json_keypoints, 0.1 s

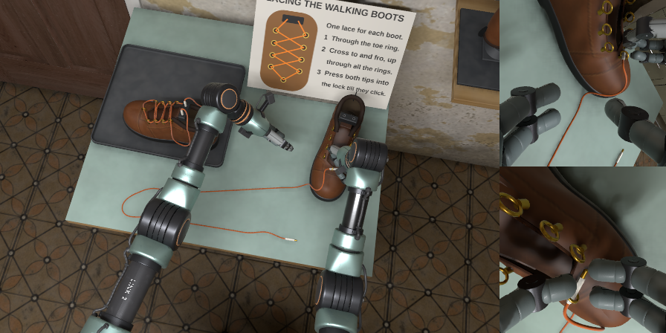R 724 -127 844, 20 16 -97, -58 -78 -25, 8, tips 0 -13 129, 12 12 131, -12 12 130. L 722 36 899, 6 -68 -73, -51 -65 56, 36, tips 0 27 146, 12 -26 147, -12 -26 146. Base. Camera 168 -47 2144, 35 11 -93, 32 -95 1
{"right": {"points": [700.5, -146.3, 959.5, 732.7, -115.8, 847.1, 716.3, -137.8, 840.0], "thumb": [0.0, -13.2, 129.2], "index": [11.5, 12.3, 130.8], "middle": [-11.5, 12.1, 130.4]}, "left": {"points": [714.7, 118.2, 986.7, 708.2, 18.3, 914.8, 736.7, 54.6, 883.5], "thumb": [0.0, 26.9, 145.6], "index": [11.5, -26.1, 146.6], "middle": [-11.5, -25.7, 146.3]}, "base": [0.0, 0.0, 0.000]}

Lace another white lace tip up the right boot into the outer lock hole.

{"right": {"points": [703.9, -143.9, 952.7, 734.9, -114.2, 839.7, 719.8, -136.7, 833.1], "index": [11.5, 11.7, 130.7], "middle": [-11.5, 11.8, 130.2]}, "left": {"points": [714.6, 118.2, 986.6, 708.1, 18.4, 914.7, 736.5, 54.4, 883.5], "thumb": [0.0, 26.3, 145.5], "index": [11.5, -25.4, 146.5], "middle": [-11.5, -25.5, 146.3]}, "base": [0.1, 0.1, 0.000]}
